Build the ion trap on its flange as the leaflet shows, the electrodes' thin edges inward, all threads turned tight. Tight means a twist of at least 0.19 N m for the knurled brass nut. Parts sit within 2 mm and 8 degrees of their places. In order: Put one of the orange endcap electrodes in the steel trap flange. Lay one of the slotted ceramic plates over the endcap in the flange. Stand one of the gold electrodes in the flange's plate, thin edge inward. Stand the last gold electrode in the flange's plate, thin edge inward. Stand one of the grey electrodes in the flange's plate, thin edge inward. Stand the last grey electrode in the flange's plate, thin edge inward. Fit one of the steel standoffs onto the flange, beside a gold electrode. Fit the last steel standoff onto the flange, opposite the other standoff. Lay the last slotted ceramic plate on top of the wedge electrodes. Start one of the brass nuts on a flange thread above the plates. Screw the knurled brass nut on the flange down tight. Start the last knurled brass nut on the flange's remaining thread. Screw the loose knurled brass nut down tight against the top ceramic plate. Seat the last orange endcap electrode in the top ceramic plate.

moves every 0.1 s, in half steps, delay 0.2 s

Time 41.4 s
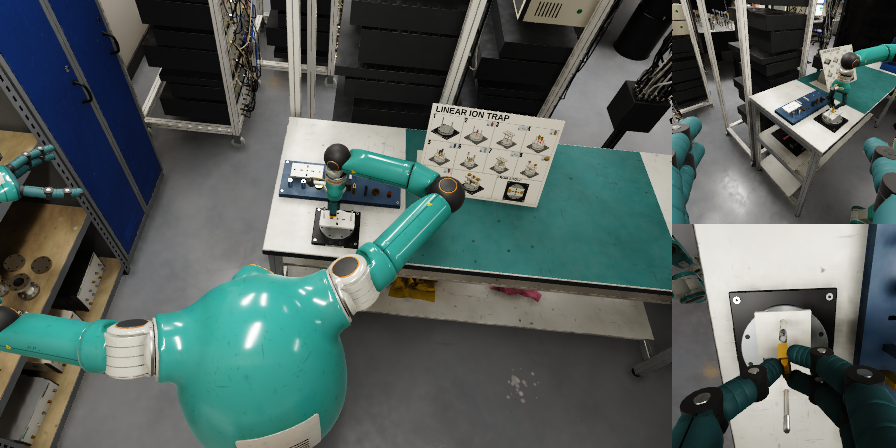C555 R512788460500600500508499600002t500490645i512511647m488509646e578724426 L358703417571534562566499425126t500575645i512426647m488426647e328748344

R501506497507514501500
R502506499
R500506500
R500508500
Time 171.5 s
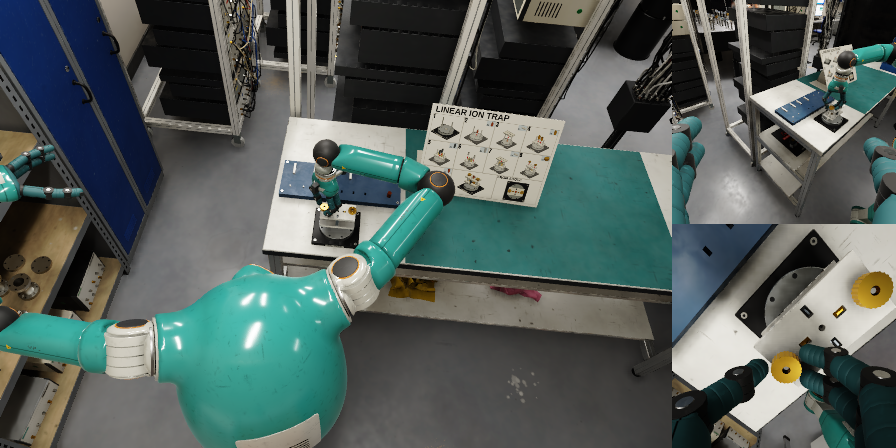C555 R505786461500600501575500434025t500479646i512520646m488520646e573725431 L358703417571534562566499425126t500575645i512426647m488426647e328748344

R500500500500390500500
R501502497500390500500
R499500498500390500500e500498500
R500500500499390498500
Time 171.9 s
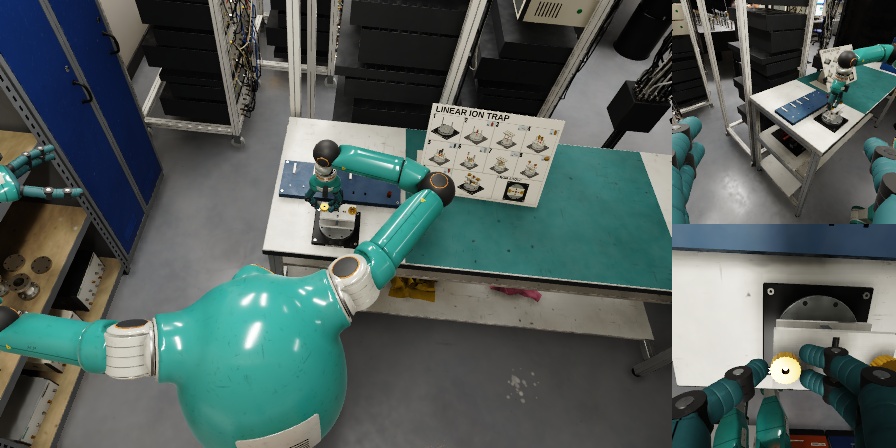C555 R505786461500600501599500511025t500479646i512520646m488520646e573726431 L358703417571534562566498425126t500575645i512426647m488426647e328748344

R502500499499390498500
R502498499500390500500
R502498499500390500500
R502500499500390500500
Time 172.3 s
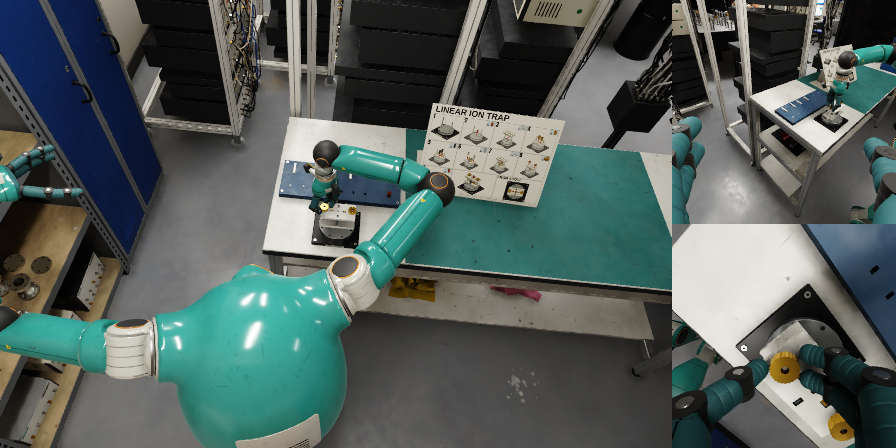C555 R505786461500600501559499580025t500479646i512520646m488520646e573726431 L358703417571534562566498425126t500575645i512426647m488426647e328748344

R500502500497390499500e500498500
R500500500499390498500
R500500500500390500500
R502502499500390500500
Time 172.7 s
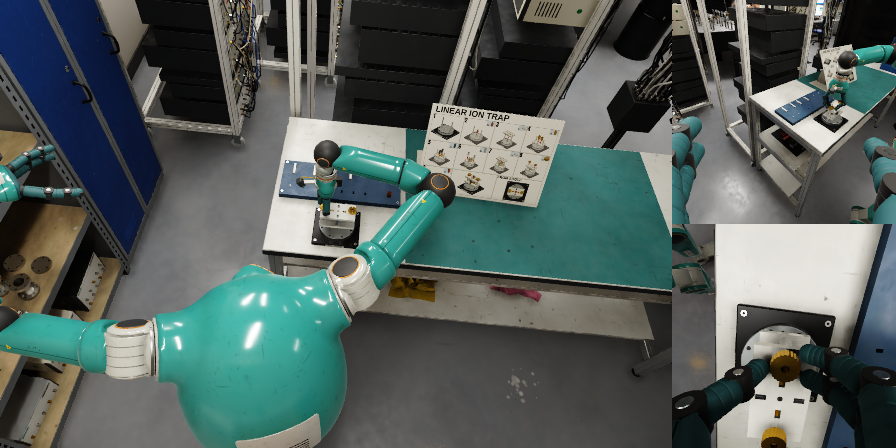C555 R505786461500600501481499598025t500479646i512520646m488520646e573727431 L358703417571534562566499425126t500575645i512426647m488426647e328748344

R501500502500398500500
R501500502499436498500
hold
R500500500500496500500
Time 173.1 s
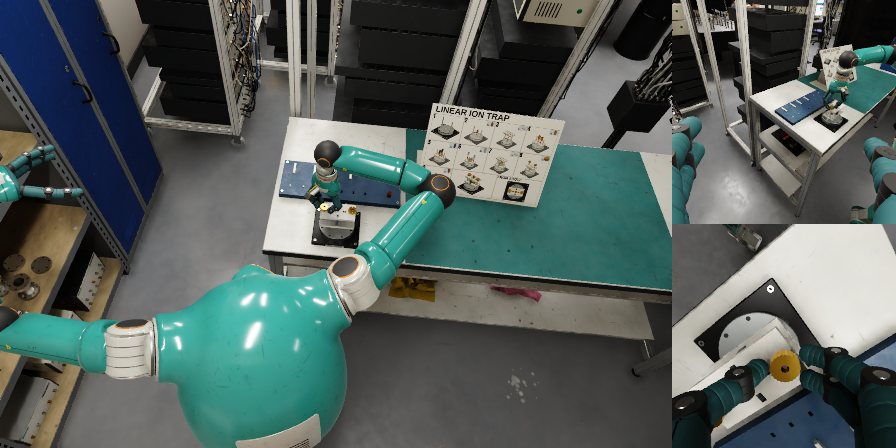C555 R505786461500600501418499558025t500479646i512520646m488520646e574727430 L358703417571534562566499425126t500575645i512426647m488426647e328748344

hold
hold
R500500500500502500500t500505500i500496500m500496500
Ri500495500
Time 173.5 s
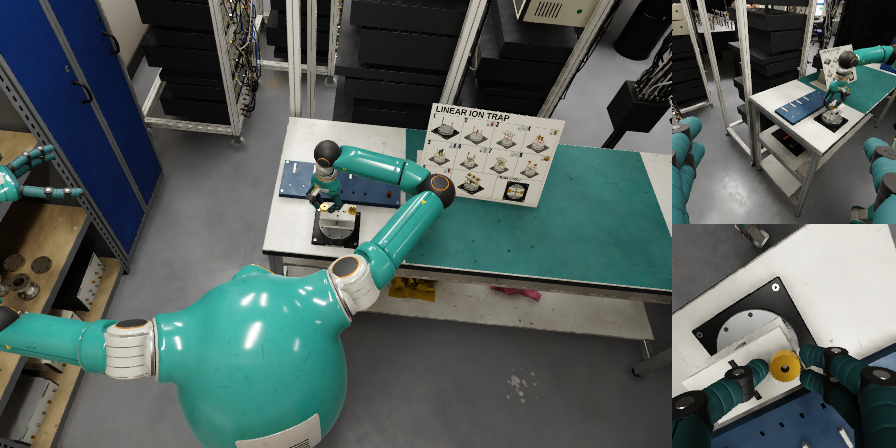C555 R505786461500600501416499554025t500479646i512520646m488520646e573728431 L358703417571534562566499425126t500575645i512426647m488426647e328748344

R500500500500504500500t500505500m500496500
R500500500500510500500t500501499i500499500m500501500
R500500500500546500500t500504498i500498499m500498499
R499500498500588500500t500508497i500496498m500496498e500492500
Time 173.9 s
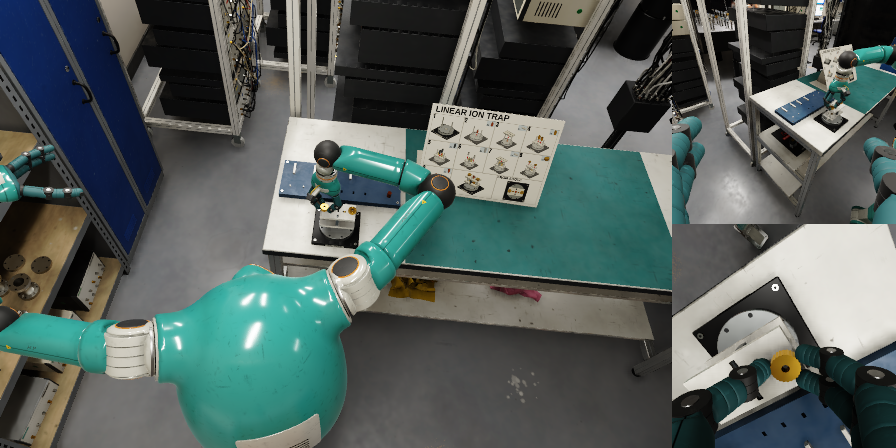C555 R505786461500600501418500557018t500482646i512517647m488517646e573728431 L358703417571534562566499425126t500575645i512426647m488426647e328748344

R497500499501606502500i500495498
R497498499501608502500t500506498i500496499m500497499
R498498501501610502500t500506498i500496499
R496498502500610500500t500507498
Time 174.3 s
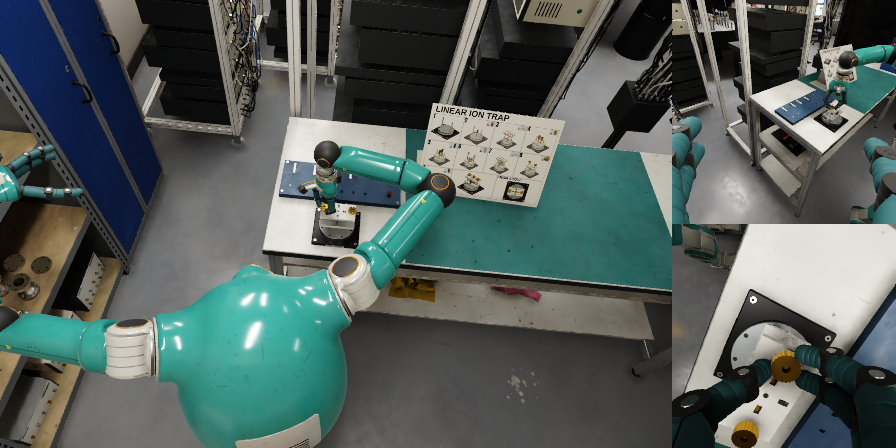C555 R505786460500600501467499594017t500483645i512517646m488516646e573727431 L358703417571534562566498425126t500575645i512426647m488426647e328748344

R496498502500610500500i500495498m500497499
R497498504500610500500t500508497m500496499e498492501
R499498503503610501500i500494498m500495499
R499498503503610501500
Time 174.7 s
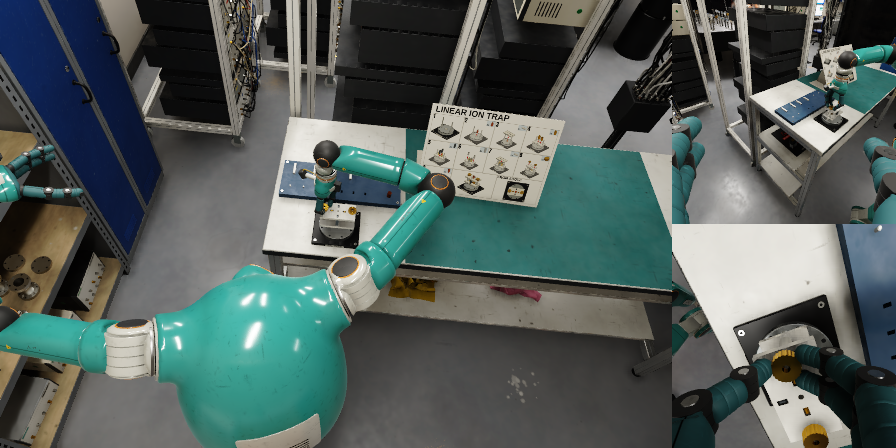C555 R505786460500600500547500588017t500483645i512517646m488516646e573727431 L358703417571534562566499425126t500575645i512426647m488426647e328748344

R500498504500610500500t500508497
R500498504500610500500
R500498504502610499500
R500498504502610499500e498492501
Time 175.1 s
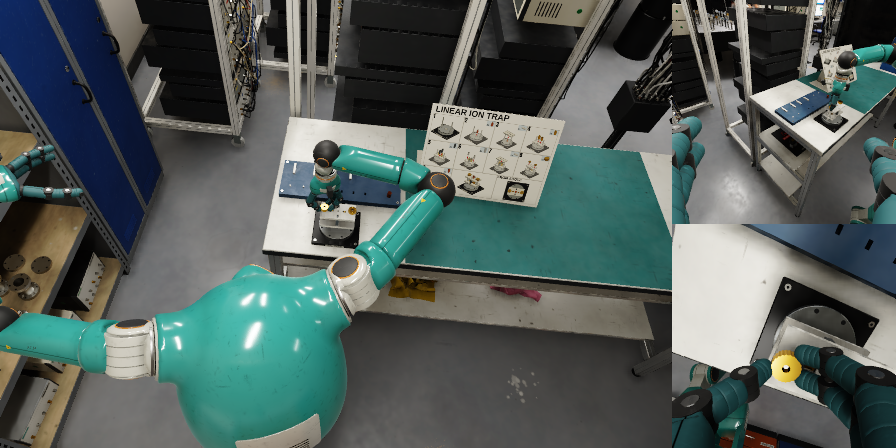C555 R504786461500600500597500525016t500483645i512516646m488516646e573726431 L358703416571534562566499425126t500575645i512426647m488426647e328748344

R502498504500610500500
R502498504500610500500
R502498504502610499500
R504498503502610499500
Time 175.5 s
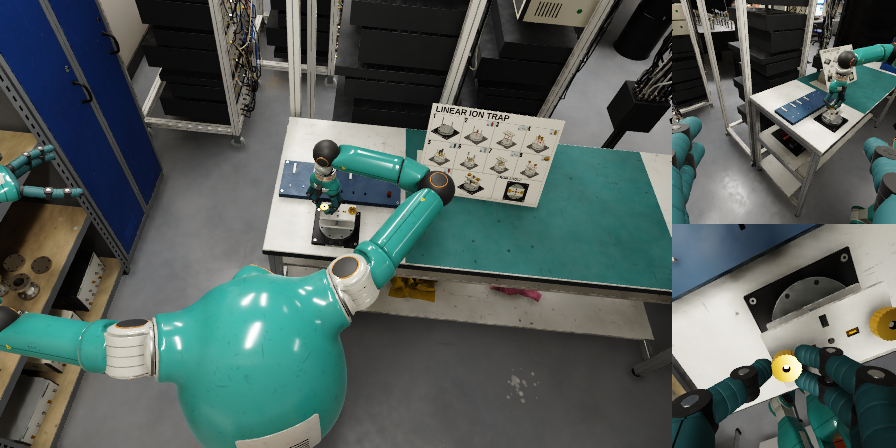C555 R504786461500600500584500446016t500483645i512517646m488516646e573725431 L358703417571534562566498425126t500575645i512426647m488426647e328748344

R503498501501610502500
R503498501500610500500e501492497
R503498501500610500500
R503498501502610499500
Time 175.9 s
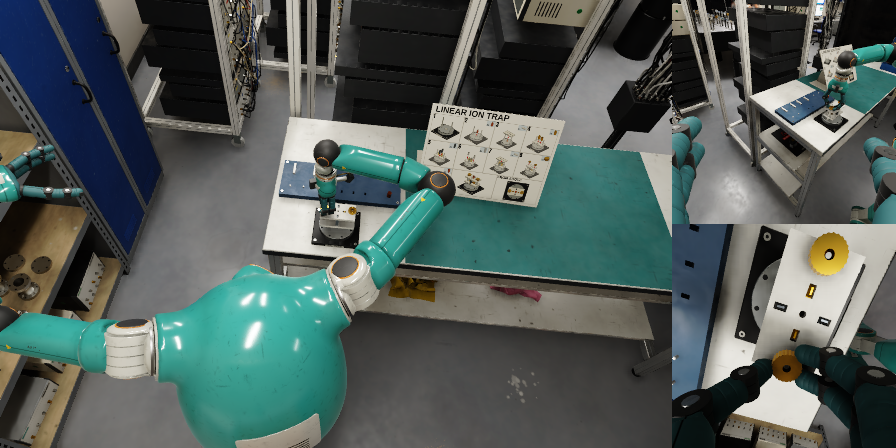C555 R505786461499600501517501402016t500483645i512517646m488516646e573725431 L358703417571534562566499425126t500575645i512426647m488426647e328748344

R502500499500610500500
R502498499500610500500
R502498499500610500500
R501498497500610500500e501488497
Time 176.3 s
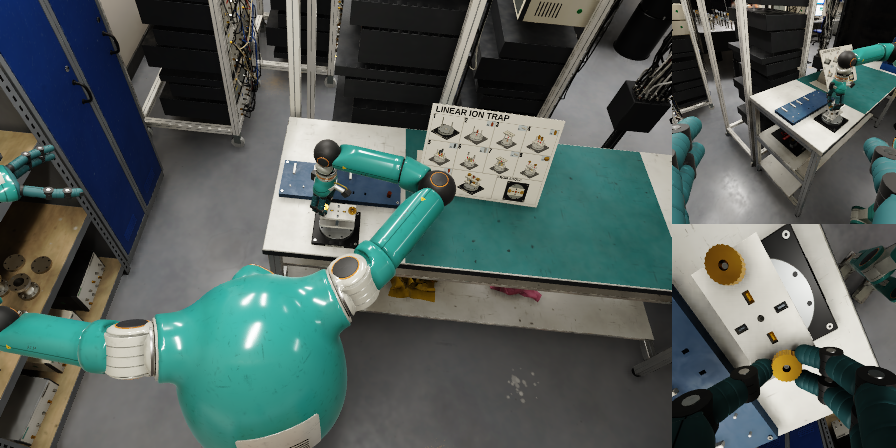C555 R505786461500600501439501421016t500483645i512517646m488516646e573724431 L358703417571534562566499425126t500575645i512426647m488426647e328748344

R501498497500608500500
R501498497500602500500
R499498498500564500500
R499498498500522500500
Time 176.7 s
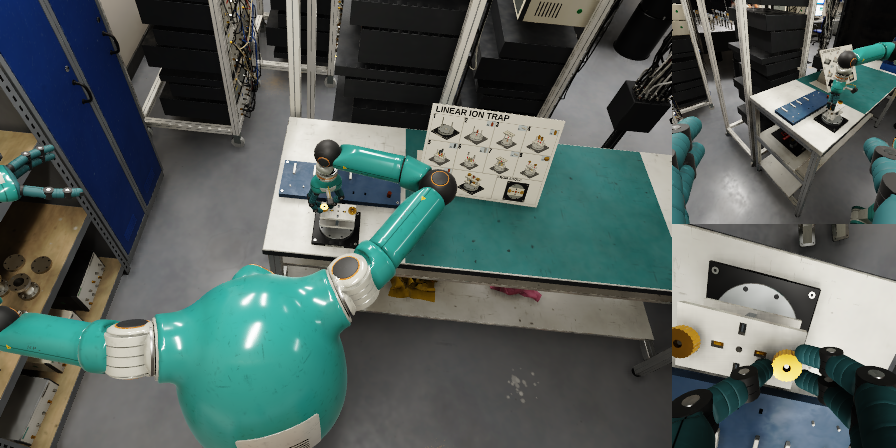C555 R505786461500600501401500490016t500483645i512517646m488516646e573723430 L358703417571534562566499425126t500575645i512426647m488426647e328748344

R500498500500504500500
hold
Rt500506498i500495498m500496498
R500498500500498500500t500502499i500498499m500499499
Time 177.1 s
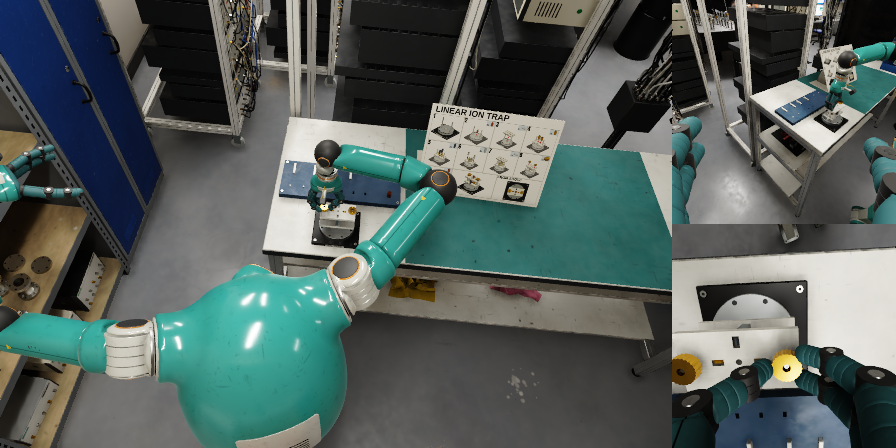C555 R505786461500600501400500509016t500483645i512517646m488516646e573723430 L358703417571534562566499425126t500575645i512426647m488426647e328748344

R500498500500490500500t500499500i500501500m500501500
R498498501500454500500t500498500i500502500m500502500
R498498501500414500500t500497500i500503500m500503500
R500500500500394500500
R500500500500390500500i500501500
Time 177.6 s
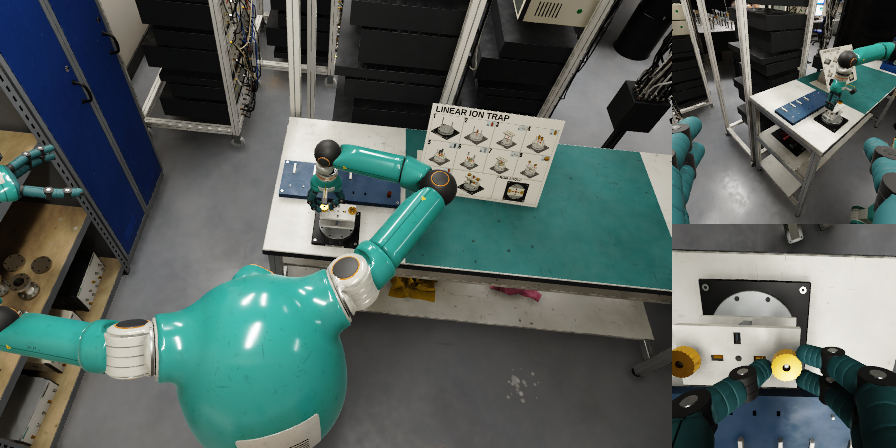C555 R505786461500600501400500494019t500482646i512518647m488517646e573723430 L358703417571534562566499425126t500575645i512426647m488426647e328748344

R498500501500390500500t500499500
R498500501500390500500e498496501
R498500501499390498500
R498500501500390500500m500501501
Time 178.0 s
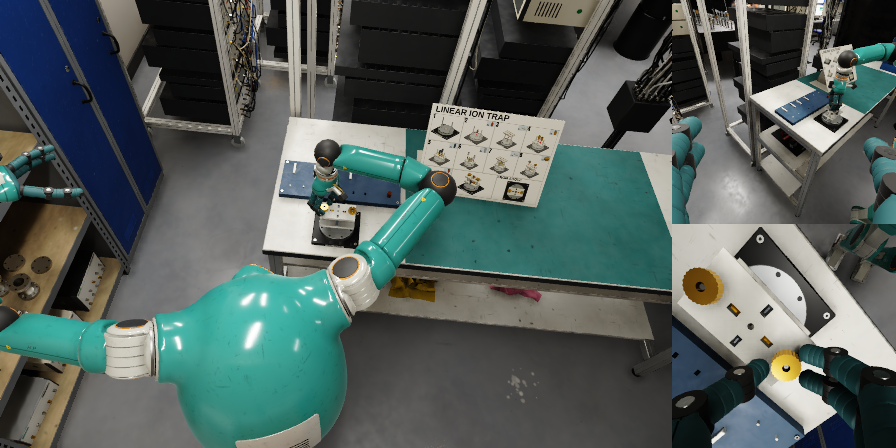C555 R505786461500600501436500423023t500479646i512520646m488520646e573724430 L358703417571534562566499425126t500575645i512426647m488426647e328748344

R500500500500390500500
R500500500500392500500
R498500501500392500500
R498500501500390500500
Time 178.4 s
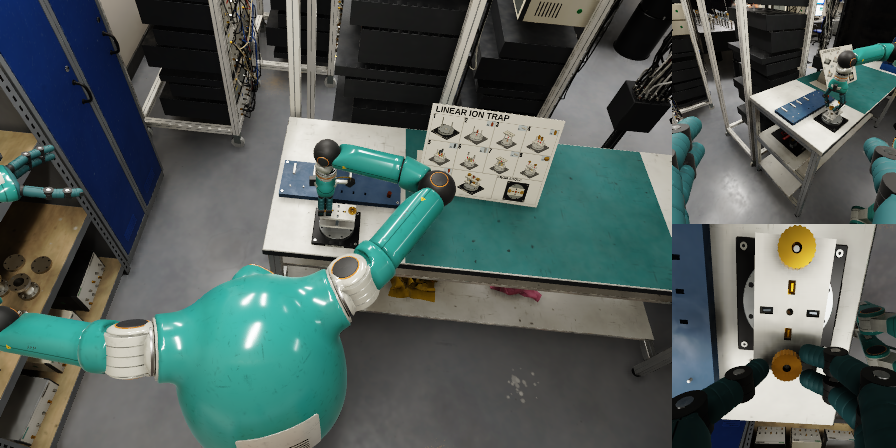C555 R505786461500600501513501401024t500479646i512520646m488520647e573724431 L358703417571534562566498425126t500575645i512426647m488426647e328748344

R499500498500390500500e500498500
R501500497500390500500
R499500498500390500500
R499500498500390500500
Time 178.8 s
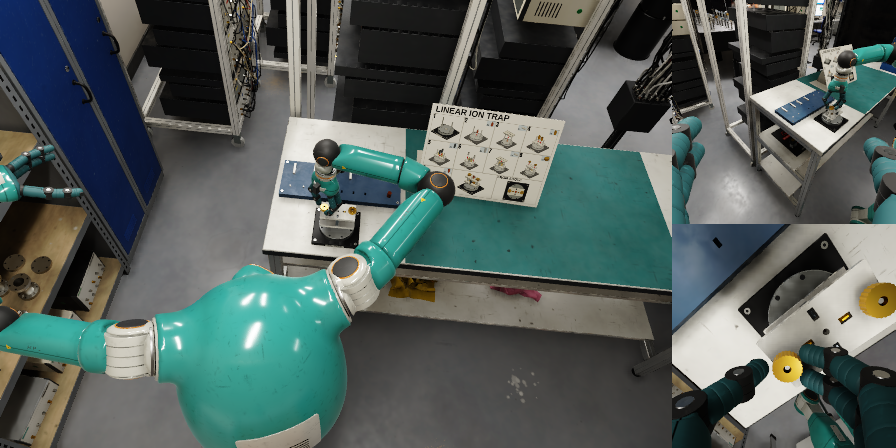C555 R504786461500600501582501442024t500479646i512520646m488521647e573725431 L358703417571534562566499425126t500575645i512426647m488426647e328748344

R501500497499390498500
R502500499500390500500
R500500500500390500500e502496499
R500500500500392500500
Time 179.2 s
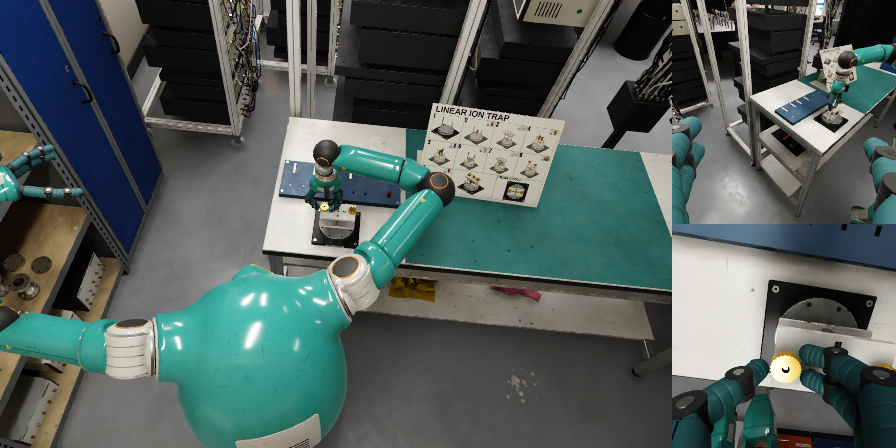C555 R505786461500600501598500521024t500479646i512520646m488521647e573726431 L358703417571534562566499425126t500575645i512426647m488426647e328748344

R501498497500390500500
R502498499500390500500
R503500501500392500500
R503502501500390500500
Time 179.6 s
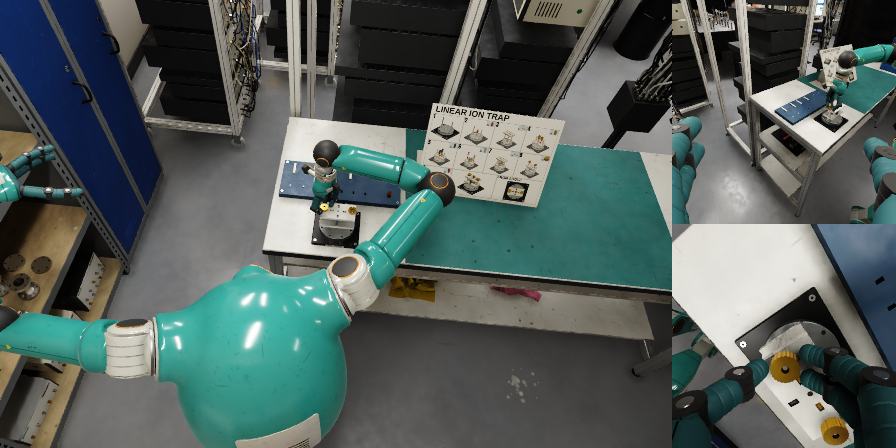C555 R505786460500600501551499586024t500479646i512520646m488521647e573726431 L358703417571534562566498425126t500575645i512426647m488426647e328748344

R500500500499390498500e500498500
R500500500499390498500
R501500502500390500500
R503502501500398500500
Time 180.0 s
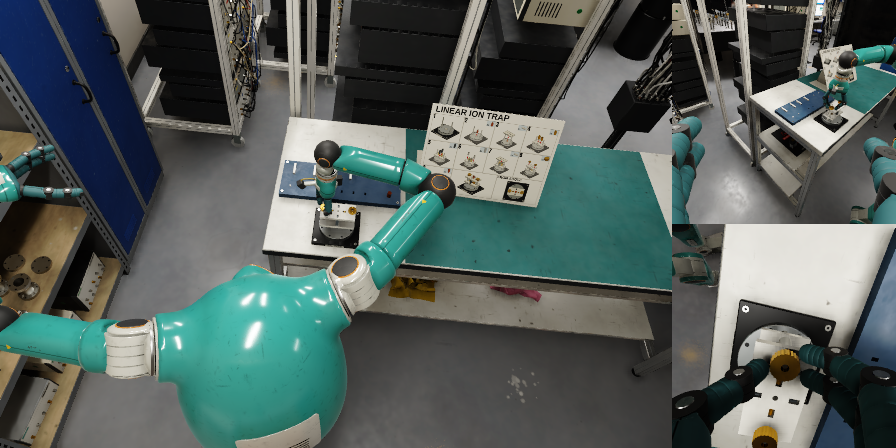C555 R505786461500600501471499596024t500479646i512520646m488521647e573727431 L358703417571534562566499425126t500575645i512426647m488426647e328748344

R500498500500438500500
R500500500500478500500
R500500500
hold
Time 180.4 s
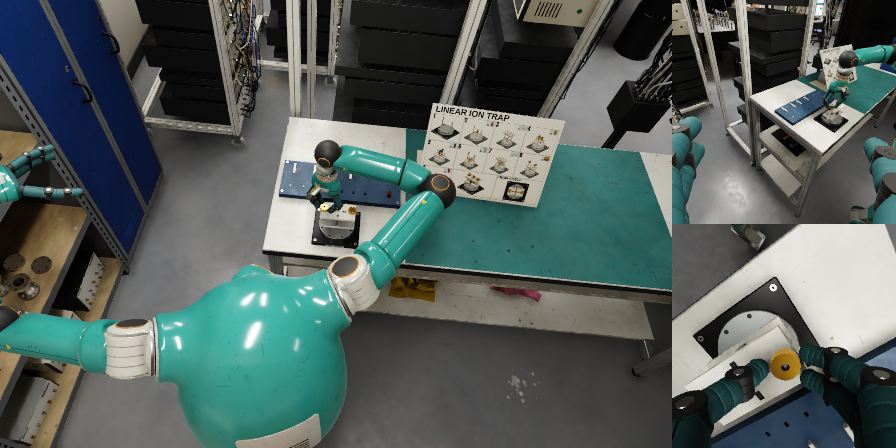C555 R505786461500600501417499556024t500479646i512520646m488521647e574727430 L358703417571534562566498425126t500575645i512426647m488426647e328748344

Rt500504500i500496500m500495500
Rt500505500i500495500m500494500
Rt500505500m500494500
R500500500500502500500t500502499i500499499m500499499
R500500500500510500500t500504498i500497499m500497498
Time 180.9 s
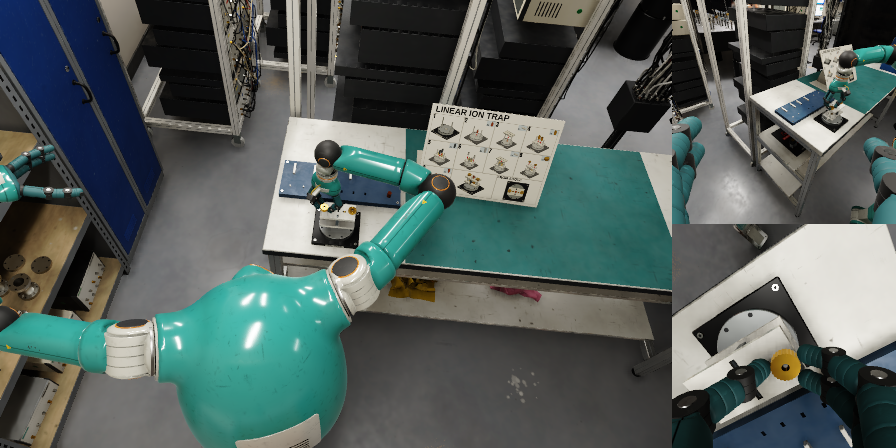C555 R505786461500600501417499555020t500481646i512518647m488518647e574727430 L358703417571534562566499425126t500575645i512426647m488426647e328748344

R499500498500548500500t500508497i500495498m500495498
R497500499500588500500t500509497i500494498m500494498
R497500499500606500500i500494498e498494501
R497500499500608500500i500494498
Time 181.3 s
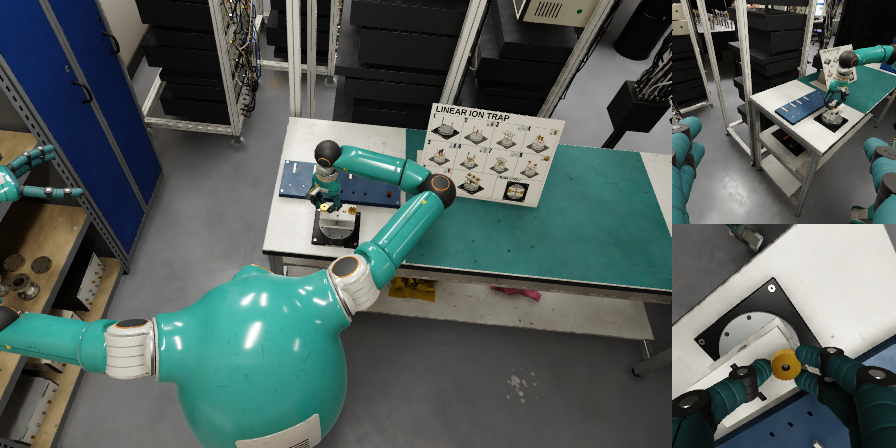C555 R505786461500600501426499568017t500482645i512517646m488516646e574727430 L358703417571534562566499425126t500575645i512426647m488426647e328748344

R498500501501610502500
R496500502501610502500t500506498i500496499m500497499
R496498502500610500500t500507498i500495499
R496498502500610500500t500508497m500496499e496492502
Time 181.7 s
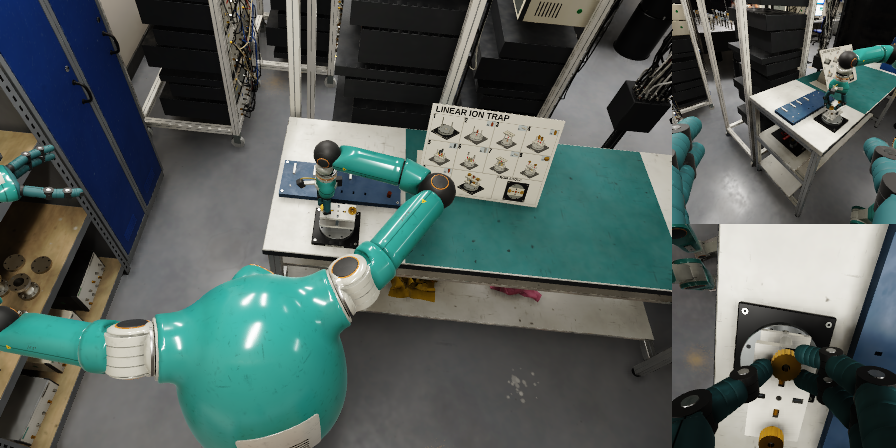C555 R505786460500600501498499600016t500483645i512517646m488515646e573727430 L358703417571534562566499425126t500575645i512426647m488426647e328748344

R497500504503610501500t500509497i500494498m500495499
R499500503503610501500
R499500503500610500500
R500500504500610500500m500495498
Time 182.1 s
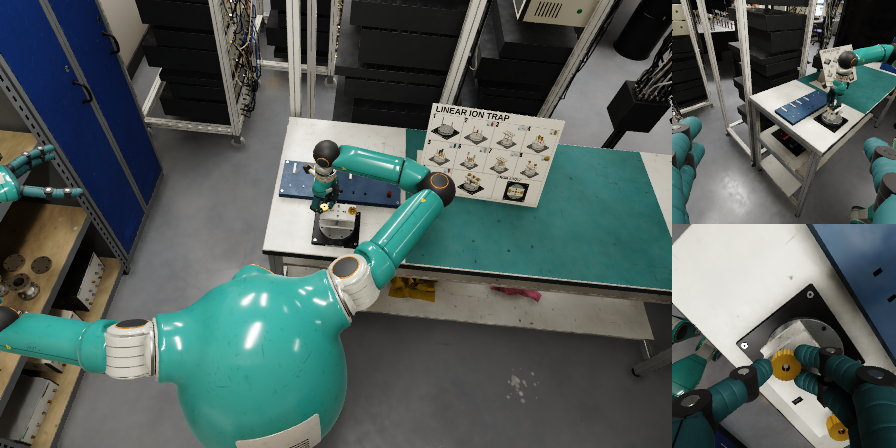C555 R505786460500600501572499569016t500483645i512517646m488516646e573726431 L358703416571534562566499425126t500575645i512426647m488426647e328748344

R500500504500610500500
R500500504503610501500
R502500504502610499500e500490500
R502498504500608500500
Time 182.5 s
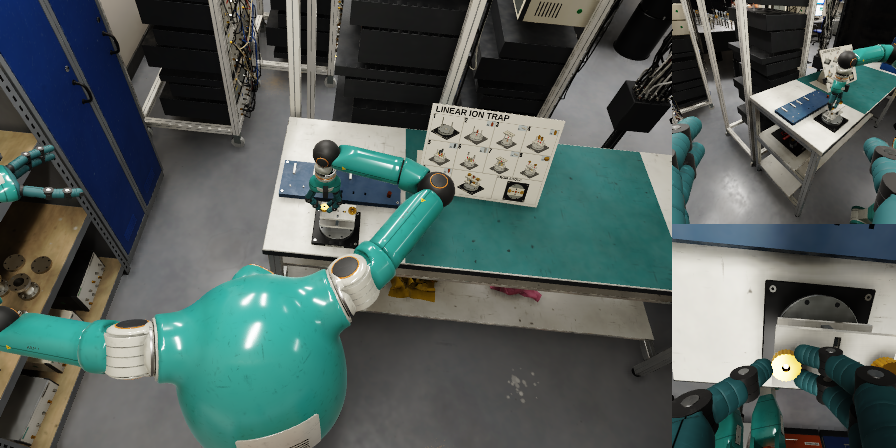C555 R504786461500600500600500494016t500483645i512516646m488515646e573726431 L358703417571534562566499425126t500575645i512426647m488426647e328748344

R502500504500610500500
R504498503502610499500
R504500503502610499500
R503500501500610500500
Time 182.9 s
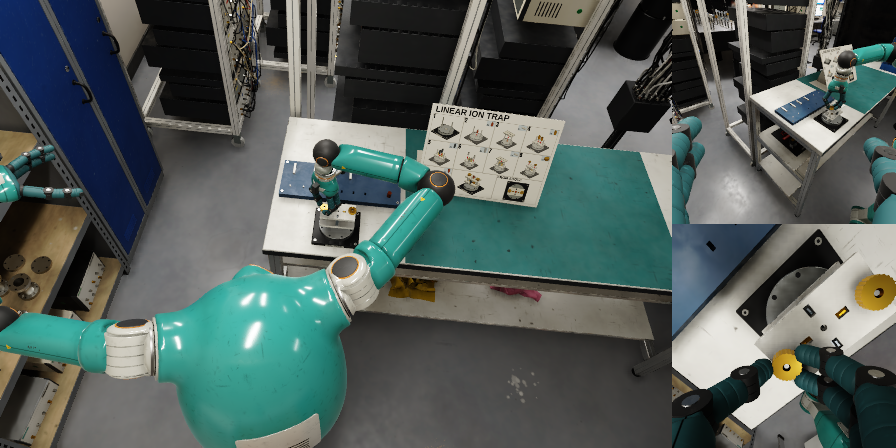C555 R504786461500600501563500423016t500483645i512517646m488516646e573725431 L358703417571534562566498425126t500575645i512426647m488426647e328748344

R503500501501610502500
R503500501500610500500e503490496
R502498499500610500500
R502498499500610500500
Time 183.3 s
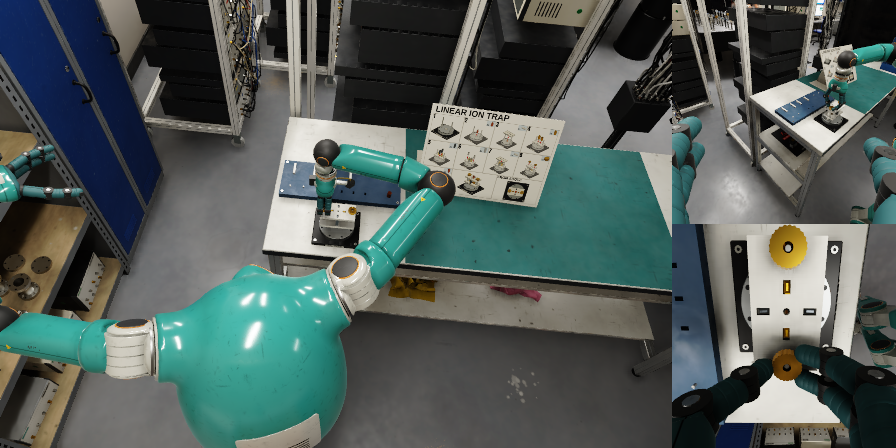C555 R505786461500600501486501401016t500483645i512517646m488516646e573725431 L358703417571534562566499425126t500575645i512426647m488426647e328748344

R502500499500610500500
R499500498500610500500
R499500498500610500500
R499500498501602502500
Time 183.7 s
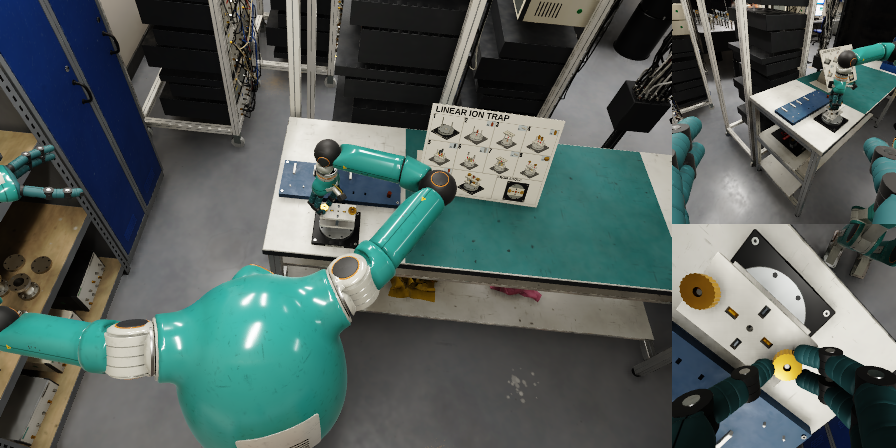C555 R505786461500600501418500443016t500484645i512516646m488517647e573724430 L358703417571534562566499425126t500575645i512426647m488426647e328748344

R499500503503566501500m500492498
hold
hold
hold
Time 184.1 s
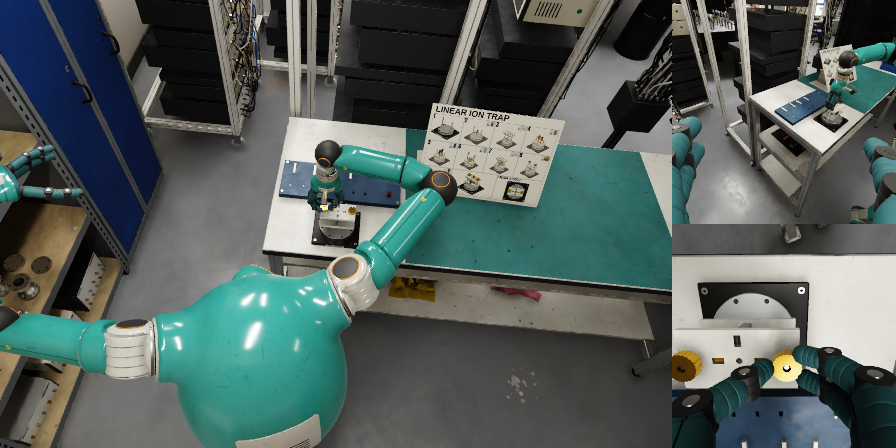C555 R505786461500600501400500507016t500483645i512516646m488517647e573723430 L358703416571534562566499425126t500575645i512426647m488426647e328748344

R498500501t500504498i500498499m500497499
R498500501500492500500t500501500i500499500m500500499
R498500501500456500500t500499500i500502500m500502500e498496501
R500500500499418498500t500498500i500503500m500503500
R500500500499400498500t500497500i500504500m500504500
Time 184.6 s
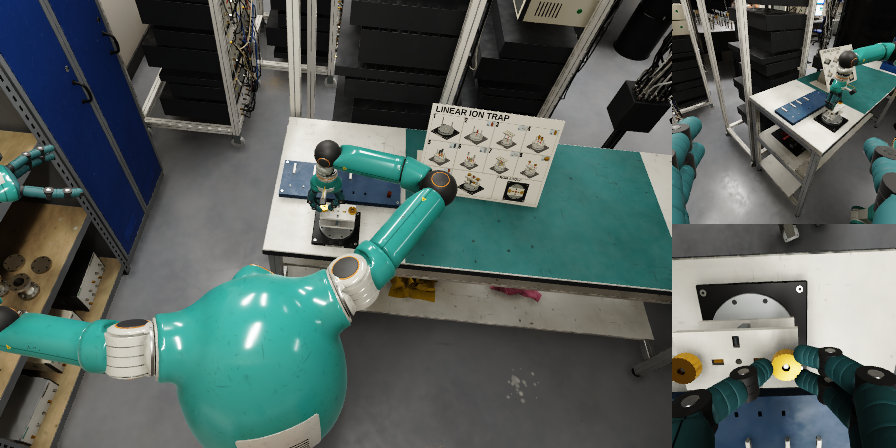C555 R505786461500600501400500506017t500482646i512516646m488516647e573724430 L358703417571534562566499425126t500575645i512426647m488426647e328748344

R498500501498398501500
R498500501498398501500i500501500
R500500500500398500500t500499499
R500502500500398500500i500501500e498498501
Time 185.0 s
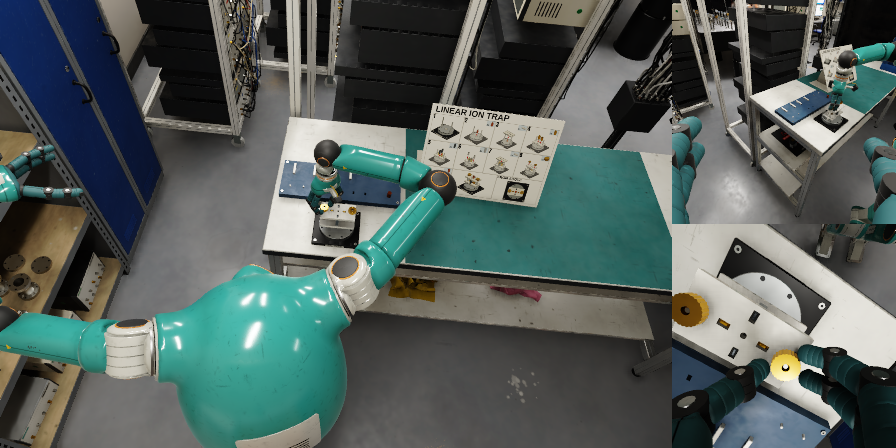C555 R505786461500600501419500442023t500479646i512520646m488520646e573724430 L358703417571534562566499425126t500575645i512426647m488426647e328748344

R500502500500396500500t500499500
R498500501500396500500
R498498501500398500500
R500500500500398500500
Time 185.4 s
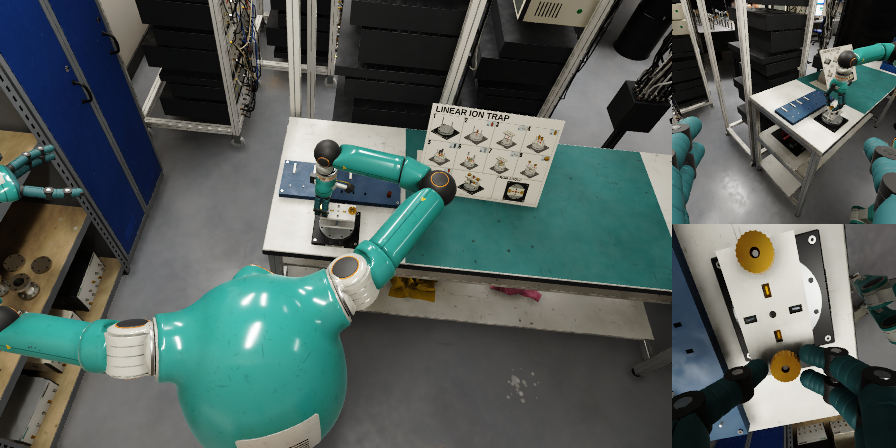C555 R505786461500600501482501402025t500478645i512520646m488521646e573724430 L358703417571534562566498425126t500575645i512426647m488426647e328748344

R500500500502396499500
R499500498502396499500e498500501
R499500498499398498500
R500500500499398498500
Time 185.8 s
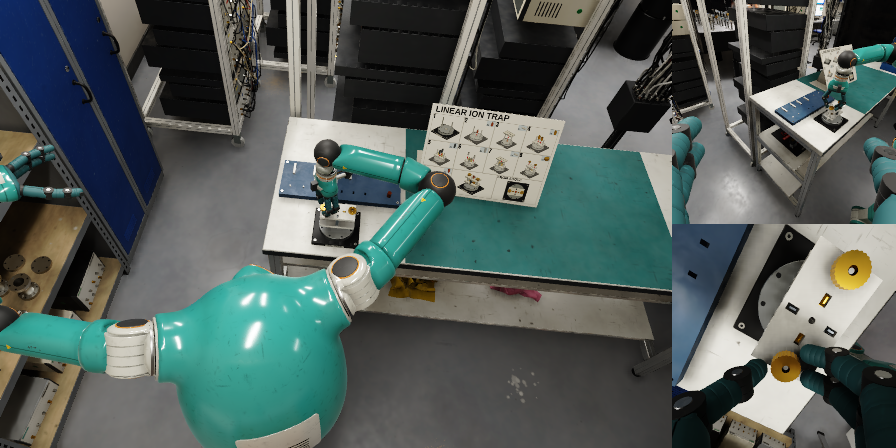C555 R505786461500600501556501417026t500478646i512521646m488521646e573725431 L358703417571534562566499425126t500575645i512426647m488426647e328748344

R500500500500404500500
R500500500500440500500
R500500500500478500500
hold
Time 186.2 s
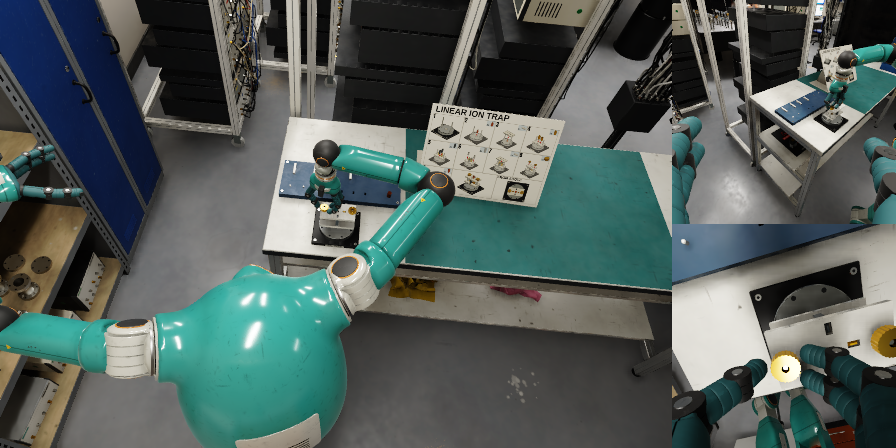C555 R505786461500600501598500478026t500478646i512521646m488521646e573726431 L358703417571534562566499425126t500575645i512426647m488426647e328748344

hold
Rt500505500i500497500m500496500
Ri500496500
Rt500506500m500495500
Rt500500499i500496500m500495500
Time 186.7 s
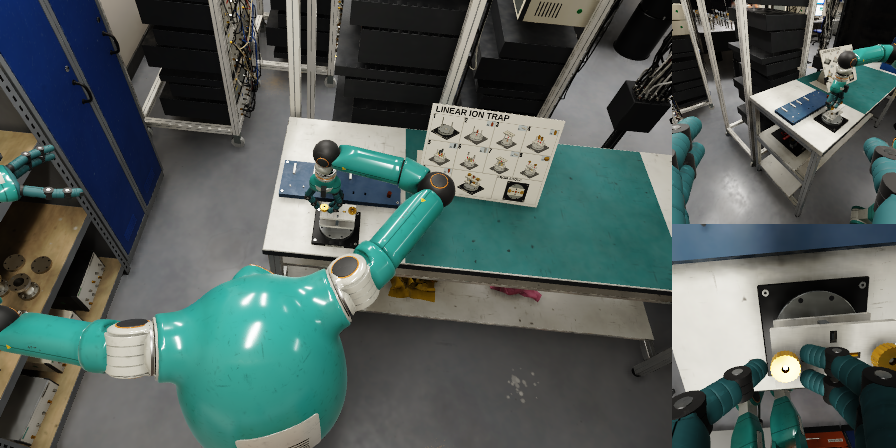C555 R505786461500600501599500488025t500478646i512521646m488520646e573726431 L358703417571534562566499425126t500575645i512426647m488426647e328748344

Rt500500499i500496500m500499500
Rm500501500
Rt500502499i500501500m500498499
Rt500511496i500495498m500491497
Rt500519493i500489496m500485495
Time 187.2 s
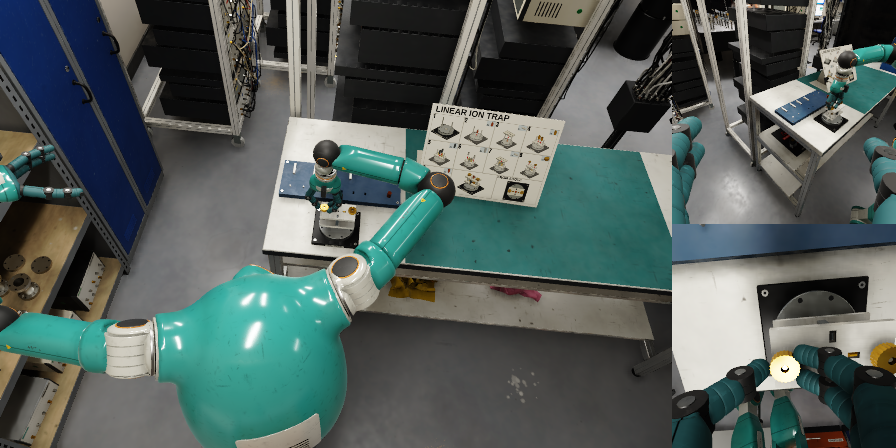C555 R505786461500600501599500488019t500480645i512516647m488517647e573726431 L358703417571534562566499425126t500575645i512426647m488426647e328748344

Rt500518493i500487495
R500500500500508500500t500517493m500486495
R502498499500544500500t500517492i500488495m500485494e499492498
R502498499500584500500
R499500498500602500500t500518492
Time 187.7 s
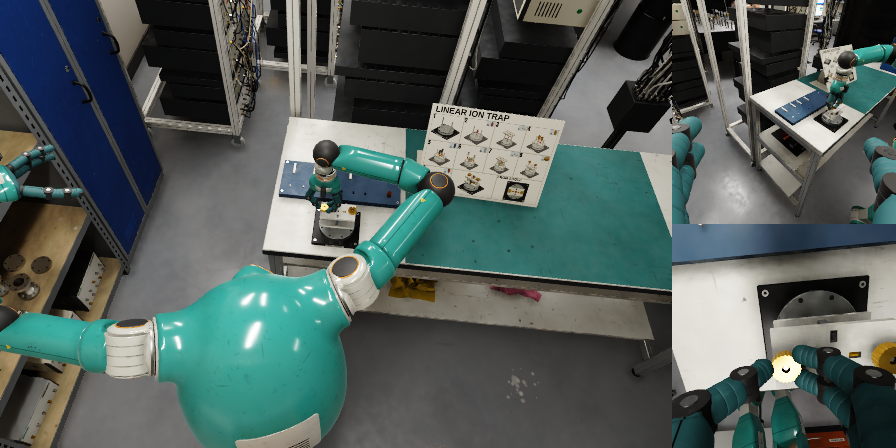C555 R504786461500600501599500486015t500483645i512514646m488516646e573726431 L358703417571534562566499425126t500575645i512426647m488426647e328748344

R498500496500608500500t500520491i500488495m500482493
R498500496501608502500t500522490i500486494m500480492
R498500496501600502500t500523489i500485493m500479491e501492497
R498500496500564500500
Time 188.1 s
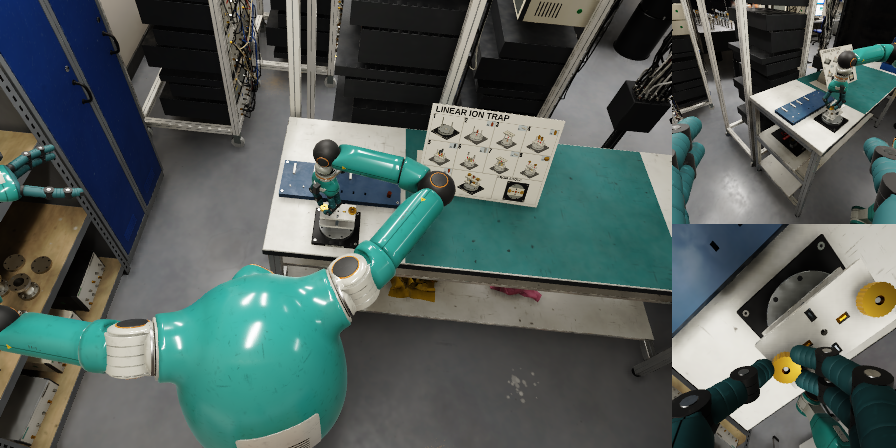C555 R505786461500600501567500425014t500483645i512513645m488516647e573725431 L358703417571534562566499425126t500575645i512426647m488426647e328748344

R494500496498524501500i500488495m500478490
R494500496
hold
Rt500517492i500492497m500483493
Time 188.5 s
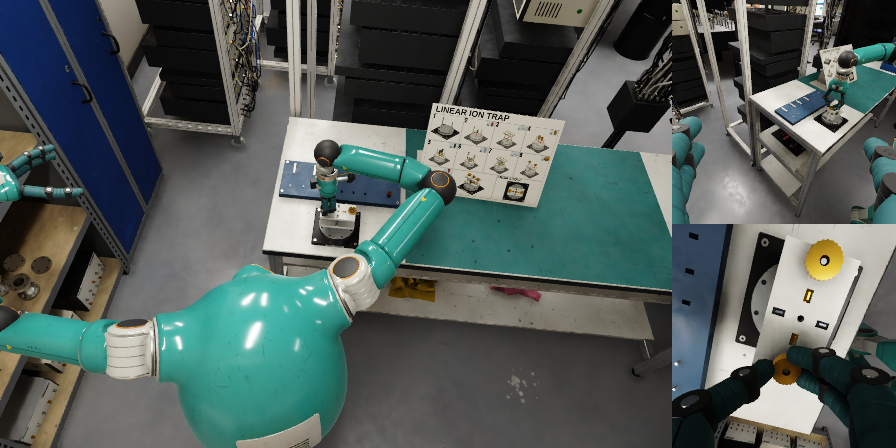C555 R505786461501600501524501403012t500484644i512510644m488517647e573724430 L358703417571534562566499425126t500575645i512426647m488426647e328748344

Rt500506498i500497499m500494498
Rt500499500i500501500m500501500
Rt500498500i500502500m500502500
Rt500497500i500503500m500503500
Rt500497500i500504500m500504500
Rt500497500i500504500
Ri500504500
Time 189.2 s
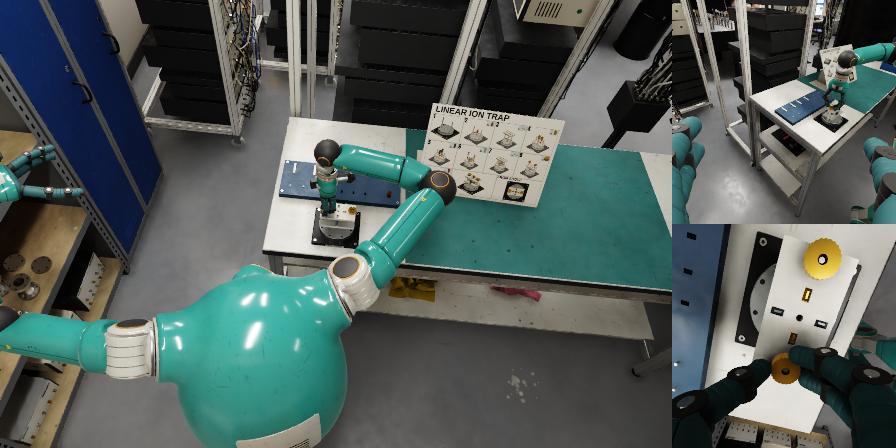C555 R505786461500600501524501403018t500481645i512512645m488519647e573724430 L358703417571534562566499425126t500575645i512426647m488426647e328748344

Rt500500499
Rt500501500
Rt500501500
Ri500499500
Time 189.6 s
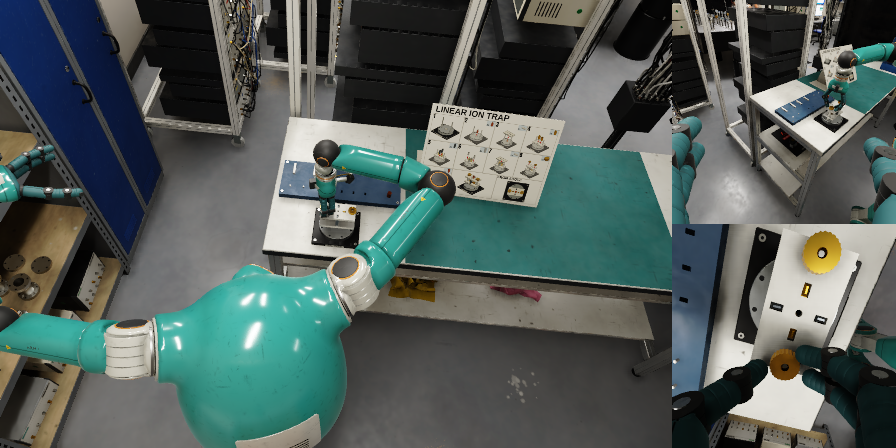C555 R505786461500600501524501403024t500479645i512518645m488522647e573724431 L358703417571534562566499425126t500575645i512426647m488426647e328748344

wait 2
R500484500t500503501i500498502m500494500
R505470502
R527466513t500504500i500498501m500494499
R550472528
R571486542t500508497i500493497m500493497
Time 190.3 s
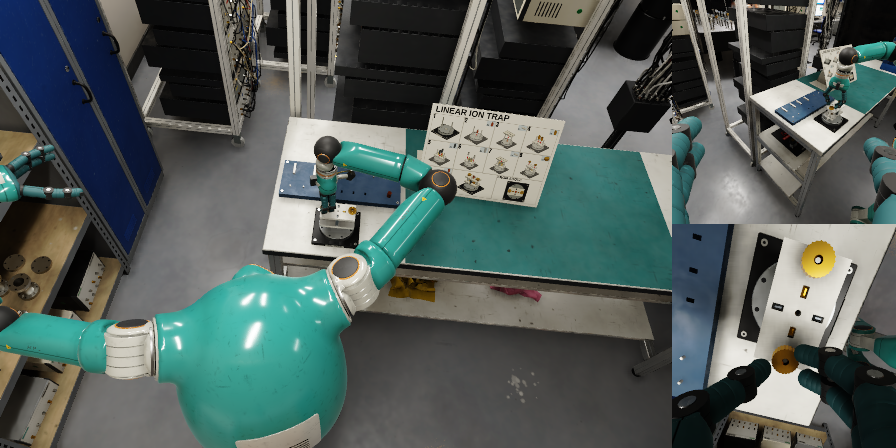C555 R506782461500600501524501403019t500481645i512516647m488518647e573723430 L358703417571534562566499425126t500575645i512426647m488426647e328748344

R585502549500498500500t500502499i500498499m500498499
R590514548t500505499i500495499m500496499
R588520549t500507498i500495499m500494499
R586524550t500506498m500495499
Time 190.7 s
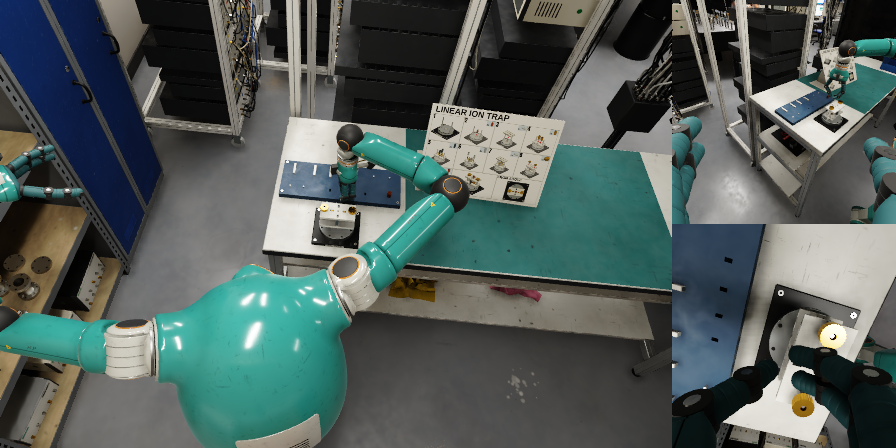C555 R522779471500600501525501403009t500486644i512512645m488513645e579721424 L358703417571534562566499425126t500575645i512426647m488426647e328748344

R586528550t500495502i500505501m500503501
R585534549m500506502
R582536546t500493503
R573536541502498499500i500503501
